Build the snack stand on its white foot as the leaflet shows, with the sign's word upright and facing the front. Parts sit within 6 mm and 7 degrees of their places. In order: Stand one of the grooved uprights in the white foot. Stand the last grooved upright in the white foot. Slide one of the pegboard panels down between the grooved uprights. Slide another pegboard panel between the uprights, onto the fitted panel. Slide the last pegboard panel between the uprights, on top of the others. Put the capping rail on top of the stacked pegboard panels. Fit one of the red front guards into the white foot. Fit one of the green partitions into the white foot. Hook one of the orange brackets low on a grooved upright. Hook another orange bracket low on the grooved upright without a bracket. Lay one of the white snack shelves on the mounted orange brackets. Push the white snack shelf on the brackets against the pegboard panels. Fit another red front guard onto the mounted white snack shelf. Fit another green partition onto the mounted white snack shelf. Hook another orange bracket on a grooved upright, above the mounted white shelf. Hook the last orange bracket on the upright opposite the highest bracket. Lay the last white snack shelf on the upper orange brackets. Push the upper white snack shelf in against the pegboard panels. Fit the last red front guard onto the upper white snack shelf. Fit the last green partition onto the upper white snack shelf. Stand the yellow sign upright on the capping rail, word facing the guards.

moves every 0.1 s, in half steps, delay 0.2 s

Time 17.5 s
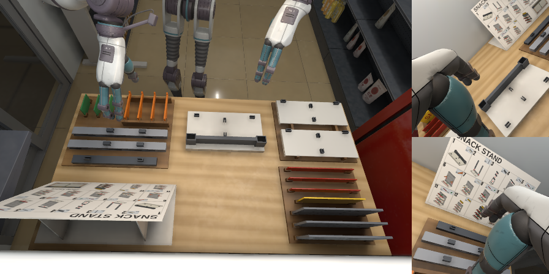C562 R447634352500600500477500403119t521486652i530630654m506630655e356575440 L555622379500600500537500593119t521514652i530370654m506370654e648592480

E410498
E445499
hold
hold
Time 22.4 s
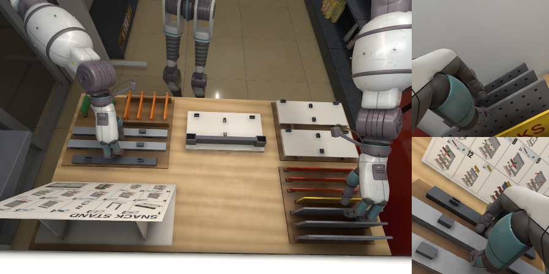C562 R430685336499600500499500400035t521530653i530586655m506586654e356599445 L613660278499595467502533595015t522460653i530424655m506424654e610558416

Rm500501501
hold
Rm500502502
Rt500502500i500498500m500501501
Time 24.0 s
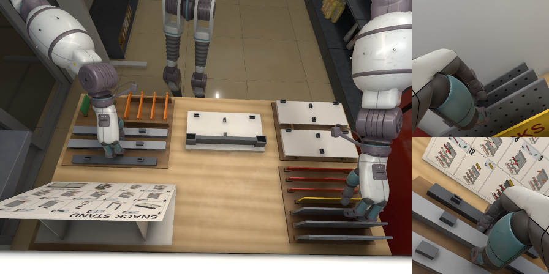C562 R431683336499600499499499400023t522536653i529580654m506580655e356597444 L613660278499595468502533595015t522460653i530424655m506424654e611558416

R540408505487486513500e501456487 Le500500500
R557408507483484516500e512458481 Le500500500
R570418508482482519500e521462475 Le500502500
R578424507482480521500e528464471 Le500500500
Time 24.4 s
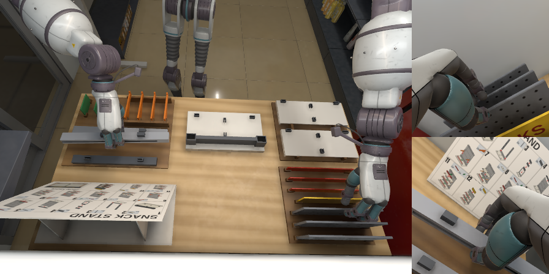C562 R440662337488598487511488401023t522536653i529580654m506580654e355588442 L613660278499595468502533595015t522460653i530424655m506424654e611558416

R578432507481478523500e533466468 Le500500500
R576436509481478523500e536468469 Le500500500
R576438509478478522500e536470471 Le500500500
R576442509478478522500e538470470 Le500500500
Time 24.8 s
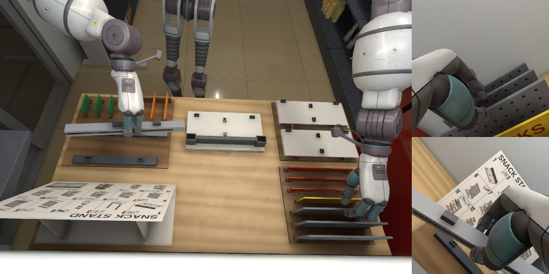C562 R456647337476592469530477407023t522536653i529580654m506580654e362581436 L613660278499595468502532595015t522460653i530424655m506424654e611558416

R572452510480480521500e540474470 L500502502e500500500
R572454508480480521500e541474472
R572454508478478522500e543472473
R572456508478478522500e544472475
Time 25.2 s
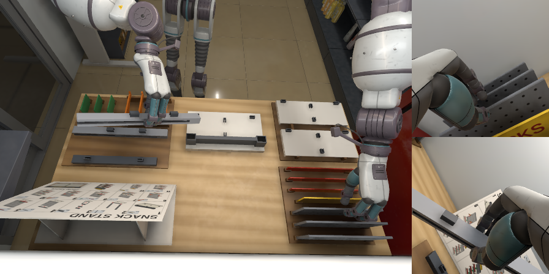C562 R470637338469583454546470416023t522536653i529580654m506580654e371575429 L613660278499595468502532595015t522460653i530424655m506424654e610558416

R572460510478478522500e544474475
R572462510478478522500e546474477
R572466508478478522500e546474477
R572466508480478521500e548474478 Le502500501
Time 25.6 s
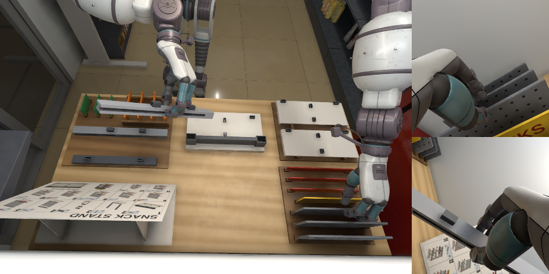C562 R485627339465568435564467431023t522536653i529580654m506580654e380569424 L613660278499595468502532595015t522460653i530424655m506424654e610558416

R574472509481478523500e551476480
R576470509478478522500e553476481
R576474509478478522500e556476483
R578480508480478521500e558480482
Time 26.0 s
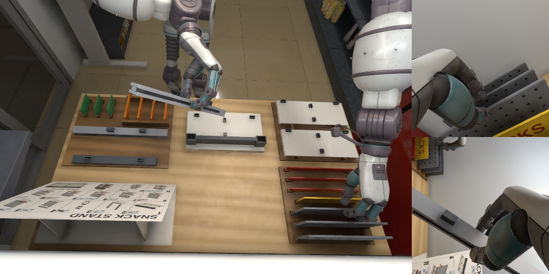C562 R502620340467551420579469447023t522536653i529580654m506580654e391564420 L613660278499595467502533594015t522460653i530424655m506424654e610557416

R582484508478478522500e560482484
R586488507478478522500e564484485
R588494508478478522500e568488484
R593502509480478521500
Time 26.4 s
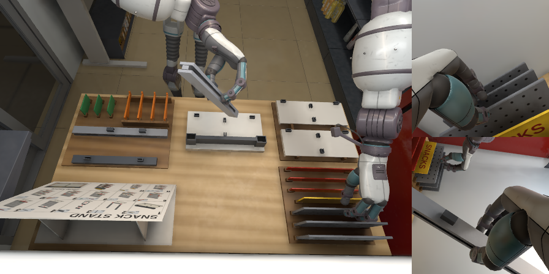C562 R520615341474532409591476466023t522536653i529580654m506580654e405560416 L613660278499595468502533595015t522460653i530424655m506424654e610557416

R596514508480478521500e559544488
R598520508480478519500e546588493
R594538509480478519500e541618499
R588550506481480517500t501528490m500491497e539630507
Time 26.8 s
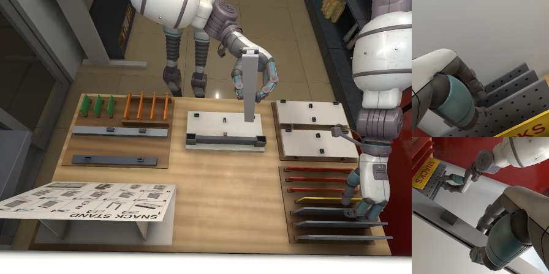C562 R541617342485515402598488483023t522536653i529580654m506580654e418568414 L613660278499595467502533595015t522460653i530424655m506424654e610557416

R575560505483484514500e533636517
R557566505487486513500e524634525
R534562504492490508500e511616528
R511546502495494503500e500584525
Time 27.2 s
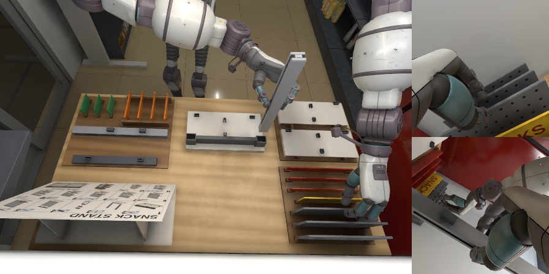C562 R559629343496502400600499496023t522536653i529580654m505580654e426596416 L613660278499595468502532595015t522460653i530424655m506424654e610557416

R498524500e493546516
hold
hold
hold
